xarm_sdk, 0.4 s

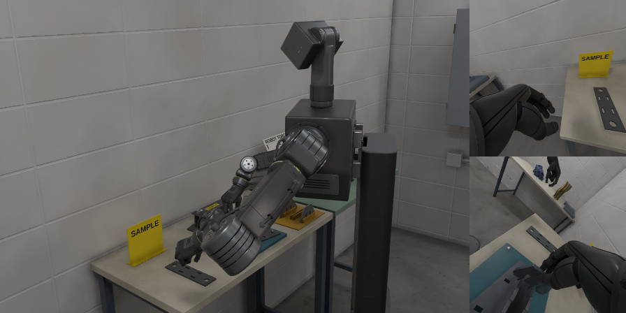R 403 -280 138, 3 1 -100, 45 89 3, 1, tips 13 33 105, 20 46 106, 6 47 105, -8 36 47, -18 35 43. L 401 153 190, 7 -44 -89, -98 -19 1, 14, tips 13 -26 104, 20 -52 105, 5 -52 105, -9 -33 56, -18 -33 50. Base. Camera -82 1283 870, 28 -92 -29, -96 -28 -3
right.set_servo_cartesian([403.2, -280.3, 137.8, 178.5, 1.2, 153.2])
right.set_gripper_position(12)
right.move_thumb(13.2, 33.0, 105.0)
right.move_index(20.3, 46.2, 105.6)
right.move_middle(6.1, 47.1, 104.8)
right.move_ring(-8.3, 35.9, 47.1)
right.move_little(-18.2, 35.2, 42.7)
left.set_servo_cartesian([401.3, 153.0, 190.2, 179.2, -26.6, -78.9])
left.set_gripper_position(144)
left.move_thumb(12.8, -26.0, 104.1)
left.move_index(20.1, -52.4, 105.3)
left.move_middle(5.4, -52.1, 105.2)
left.move_ring(-8.6, -33.5, 55.7)
left.move_little(-17.6, -33.0, 49.8)
base.move(0.0, 0.0, 0.0)

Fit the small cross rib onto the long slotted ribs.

right.set_servo_cartesian([402.9, -279.8, 118.3, 178.5, 1.3, 153.2])
right.set_gripper_position(0)
right.move_thumb(16.2, 49.1, 98.9)
right.move_index(18.1, 37.7, 102.9)
right.move_middle(5.2, 41.2, 102.2)
right.move_ring(-8.5, 35.3, 47.0)
right.move_little(-17.9, 35.3, 42.6)
left.set_servo_cartesian([400.9, 152.9, 190.4, 179.2, -26.7, -78.9])
left.set_gripper_position(149)
left.move_thumb(13.2, -25.8, 104.5)
left.move_index(20.0, -52.9, 105.1)
left.move_middle(5.5, -52.2, 105.1)
left.move_ring(-8.7, -33.3, 55.7)
left.move_little(-17.3, -33.1, 49.8)
base.move(0.0, -0.2, 0.0)
